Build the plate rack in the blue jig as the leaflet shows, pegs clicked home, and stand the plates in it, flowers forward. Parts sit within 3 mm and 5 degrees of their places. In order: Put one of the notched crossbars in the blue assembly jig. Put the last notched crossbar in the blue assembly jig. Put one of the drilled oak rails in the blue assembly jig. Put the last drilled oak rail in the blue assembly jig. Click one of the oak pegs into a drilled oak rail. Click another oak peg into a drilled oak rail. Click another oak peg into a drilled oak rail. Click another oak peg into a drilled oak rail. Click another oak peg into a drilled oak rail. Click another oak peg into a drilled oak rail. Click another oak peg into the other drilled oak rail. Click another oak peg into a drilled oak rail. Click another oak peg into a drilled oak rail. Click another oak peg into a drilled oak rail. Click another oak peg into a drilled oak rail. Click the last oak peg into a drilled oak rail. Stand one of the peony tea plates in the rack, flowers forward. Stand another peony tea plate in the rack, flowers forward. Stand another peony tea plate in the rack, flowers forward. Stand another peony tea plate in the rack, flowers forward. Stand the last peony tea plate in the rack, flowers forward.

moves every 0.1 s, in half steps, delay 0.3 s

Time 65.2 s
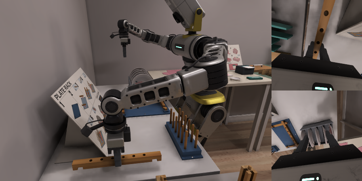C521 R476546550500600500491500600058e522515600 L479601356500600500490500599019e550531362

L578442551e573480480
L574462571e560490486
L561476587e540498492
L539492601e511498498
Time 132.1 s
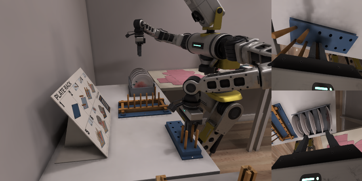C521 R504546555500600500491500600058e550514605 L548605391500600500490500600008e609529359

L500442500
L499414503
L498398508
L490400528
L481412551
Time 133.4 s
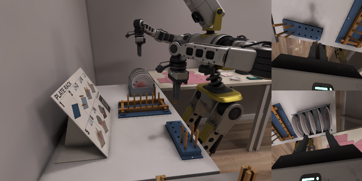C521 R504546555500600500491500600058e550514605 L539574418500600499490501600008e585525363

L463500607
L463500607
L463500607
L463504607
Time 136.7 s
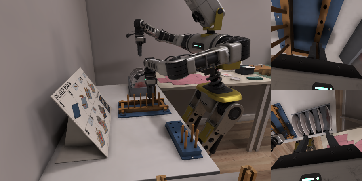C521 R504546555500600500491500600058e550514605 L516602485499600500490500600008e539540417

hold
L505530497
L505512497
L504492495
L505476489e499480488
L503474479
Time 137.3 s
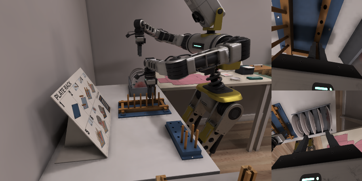C521 R504546555500600500491500600058e550514605 L516602485499600500490500600008e539540417

L502486467
L502496474
hold
L500500500
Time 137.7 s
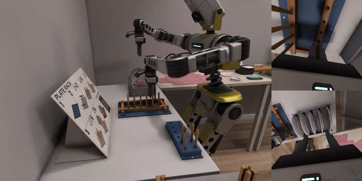C521 R504546555500600500491500600058e550514605 L517598482500600500490500600008e539538414

hold
hold
L498502501501500504500
L497502499499500510500
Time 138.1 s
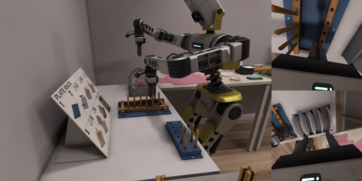C521 R504546555500600500491500600058e550514605 L517598480500600500490500600008e540537411

L497500499499500510500
L497500499500500507500
hold
L500502500
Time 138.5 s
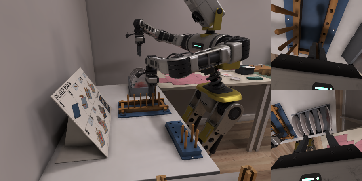C521 R504546555500600500491500600058e550514605 L517598480496600500490500600008e540537411

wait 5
L501502502
hold
L500500500498500501500
hold
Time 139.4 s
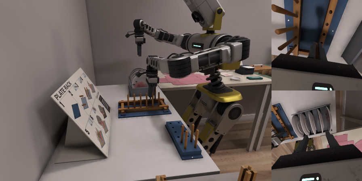C521 R504546555500600500491500600058e550514605 L517598480494600500490500600008e540537411

L499500503
L498502516
L496504529
L496508527
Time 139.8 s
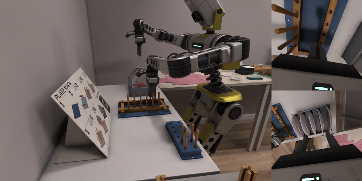C521 R504546555500600500491500600058e550514605 L517598480493600499490500600008e540537411

L497512514
L499514503
L501518502
L500522500
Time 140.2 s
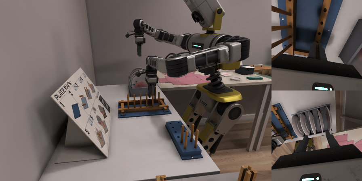C521 R504546555500600500491500600058e550514605 L516599485493600499490500600008e538538415

L500524500
L500524500
L500526500
L500522500
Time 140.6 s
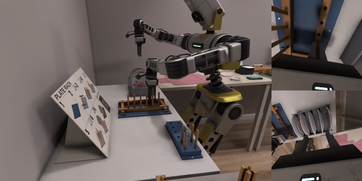C521 R504546555500600500491500600058e550514605 L516603485493600499490500600008e539540416

hold
hold
L500508500
L500504500502500499513
L500502500
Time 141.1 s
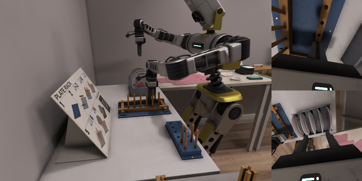C521 R504546555500600500491500600058e550514605 L516605485493600499490500600008e539541416

hold
hold
L500498500
L500474500
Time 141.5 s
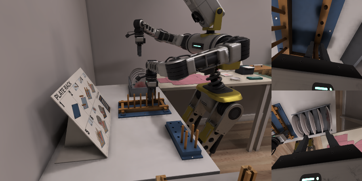C521 R504546555500600500491500600058e550514605 L516605485493600500491500600021e539541416

L500442500
L500412500
L501398494
L505410472
L512434446
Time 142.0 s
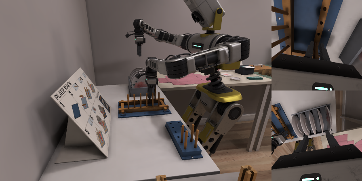C521 R504546555500600500491500600058e550514605 L516599485493600500490500600021e538538416

L519466417499500498500
L523488398
L525500390501500497500
L525502390499500496500
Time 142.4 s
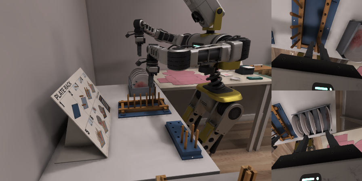C521 R504546555500600500491500600058e550514605 L517581479493600500490499600021e539529409

L525502390
L525500390501500497500
L525500390501500497500
L524500388e590488430
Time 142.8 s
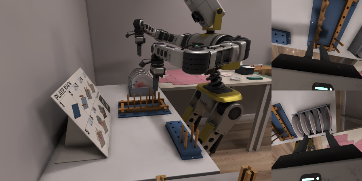C521 R504546555500600500491500600058e550514605 L523579457495600500490500600021e550528389

L525502390498500497500
L525500390
L526500388501500497500
L525500387501500497500
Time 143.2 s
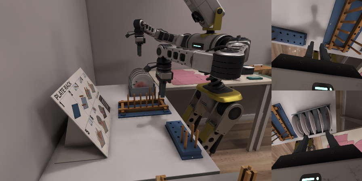C521 R504546555500600500491500600058e550514605 L528579433496600500491499600021e568528372

L524500388
L523500391498500497500
L524502392
L523504398501498497500
